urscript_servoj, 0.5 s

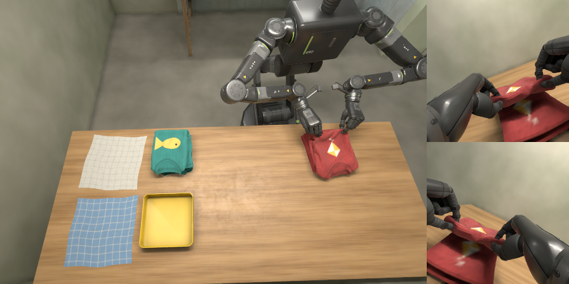R joints 75 46 -105 134 -13 -74 113, 443 -67 110, 50 34 -79, 85 0 53, 0, tips 17 38 123, 17 56 124, 7 45 63, -10 43 56, -22 42 51. L joints 69 44 -98 134 -12 -75 108, 443 56 109, 50 -34 -80, -85 0 -53, 0, tips 13 -40 123, 16 -57 125, 6 -45 62, -10 -43 56, -22 -42 51. Torso joints 269. Base. Camera 849 -618 1074, -42 6 -91, 16 99 -1
servoj([1.3114, 0.7983, -1.8260, 2.3456, -0.2222, -1.2927, 1.9791]) # right
rq_move(255) # right
set_thumb([0.017, 0.038, 0.123]) # right
set_index([0.017, 0.056, 0.124]) # right
set_middle([0.007, 0.045, 0.063]) # right
set_ring([-0.010, 0.043, 0.056]) # right
set_little([-0.022, 0.042, 0.051]) # right
servoj([1.2101, 0.7676, -1.7126, 2.3340, -0.2128, -1.3092, 1.8913]) # left
rq_move(255) # left
set_thumb([0.013, -0.040, 0.123]) # left
set_index([0.016, -0.057, 0.125]) # left
set_middle([0.006, -0.045, 0.062]) # left
set_ring([-0.010, -0.043, 0.056]) # left
set_little([-0.022, -0.042, 0.051]) # left
set_torso([0.269])
set_base([0.000, 0.000, 0.0000])

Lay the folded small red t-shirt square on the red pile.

servoj([1.1862, 0.7778, -1.9159, 2.3133, -0.4955, -1.3497, 2.0449]) # right
set_thumb([0.017, 0.047, 0.119]) # right
set_index([0.018, 0.047, 0.121]) # right
set_middle([0.007, 0.044, 0.063]) # right
set_ring([-0.011, 0.043, 0.056]) # right
set_little([-0.021, 0.042, 0.051]) # right
servoj([1.0748, 0.7550, -1.7881, 2.2987, -0.4892, -1.3356, 1.9491]) # left
set_thumb([0.016, -0.050, 0.119]) # left
set_index([0.018, -0.044, 0.120]) # left
set_middle([0.006, -0.045, 0.063]) # left
set_ring([-0.011, -0.044, 0.055]) # left
set_little([-0.021, -0.041, 0.051]) # left
set_torso([0.268])
